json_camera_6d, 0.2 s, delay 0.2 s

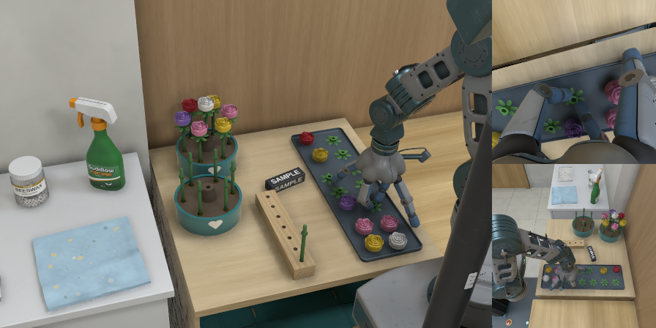R 302 88 1543, -2 77 63, -67 46 -58, 14, tips 0 -17 156, 110 0 149, 0 16 156, -111 0 148. Base. Camera 1059, 2 -78 -63
{"arm": {"position": [0.302, 0.088, 1.543], "rotation": [0.738, 0.437, -0.514, -0.675, 0.459, -0.578], "gripper": 0.014, "thumb": [0.000, -0.017, 0.156], "index": [0.110, 0.000, 0.149], "middle": [0.000, 0.016, 0.156], "ring": [-0.111, 0.000, 0.148]}, "base": [0.000, 0.000, 0.000]}

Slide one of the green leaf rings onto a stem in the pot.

{"arm": {"position": [0.303, 0.084, 1.540], "rotation": [0.738, 0.438, -0.514, -0.675, 0.459, -0.578], "gripper": 0.000, "thumb": [0.000, -0.016, 0.155], "index": [0.108, 0.000, 0.150], "middle": [0.000, 0.013, 0.155], "ring": [-0.108, 0.000, 0.150]}, "base": [0.000, 0.000, 0.000]}
